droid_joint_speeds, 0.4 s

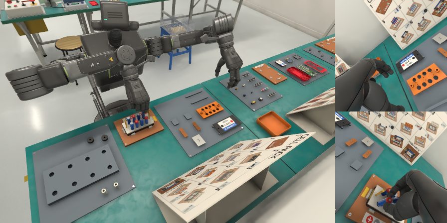R joints 140 26 -88 118 82 -92 92, 489 -29 77, 0 0 -100, 100 0 0, 3, tips 15 34 124, 16 58 125, 7 45 63, -10 43 56, -22 41 51. L joints 138 66 -80 103 86 -91 36, 553 339 147, 0 0 -100, -100 0 0, 73, tips 15 -3 124, 24 -91 125, 6 -91 125, -10 -41 66, -21 -39 60. Torso joints 73. Base. Camera 960 -217 639, -55 37 -75, 50 86 5

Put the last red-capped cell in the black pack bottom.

[-0.03, 0.02, -0.02, 0.02, -0.04, 0.03, -0.02, 0.99, 0.000, 0.000, 0.000, 0.000, 0.000, 0.000, 0.000, 0.000, 0.000, 0.000, 0.000, 0.000, 0.000, 0.000, 0.000, 0.00, 0.00, 0.00, 0.00, 0.00, 0.00, 0.00, 0.23, 0.000, 0.000, 0.000, 0.000, 0.000, 0.000, 0.000, 0.000, 0.000, 0.000, 0.000, 0.000, 0.000, 0.000, 0.000, 0.000, 0.000, 0.000, 0.000]
